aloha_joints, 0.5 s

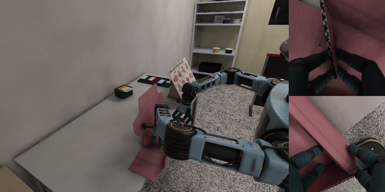R joints 86 41 -92 104 -96 73 11, 483 -96 875, 13 18 -97, -60 -77 -22, 40, tips 17 -31 130, 19 25 129, -19 27 129, -19 -30 130. L joints 96 22 -111 81 -88 71 -3, 539 93 839, 11 5 -99, 47 -88 1, 0, tips 19 2 128, 19 -10 128, -19 -5 129, -19 5 129. Torso joints 639. Base. Camera 201 662 1501, 51 -72 -48, -83 -56 -5
[1.674, 0.376, -1.943, 1.412, -1.541, 1.238, -0.047, 0.00, 0.019, 0.002, 0.128, 0.019, -0.010, 0.128, -0.019, -0.005, 0.129, -0.019, 0.005, 0.129, 1.506, 0.710, -1.612, 1.812, -1.673, 1.281, 0.196, 0.36, 0.017, -0.031, 0.130, 0.019, 0.025, 0.129, -0.019, 0.027, 0.129, -0.019, -0.030, 0.130, 0.639, 0.000, 0.000, 0.000]

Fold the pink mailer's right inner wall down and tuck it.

[1.647, 0.364, -1.957, 1.380, -1.551, 1.221, -0.061, 0.00, 0.019, -0.012, 0.119, 0.019, 0.015, 0.114, -0.019, 0.024, 0.110, -0.019, -0.024, 0.110, 1.509, 0.678, -1.618, 1.775, -1.666, 1.305, 0.196, 0.34, 0.018, -0.029, 0.130, 0.019, 0.026, 0.130, -0.019, 0.025, 0.129, -0.019, -0.030, 0.130, 0.638, 0.000, 0.000, 0.000]
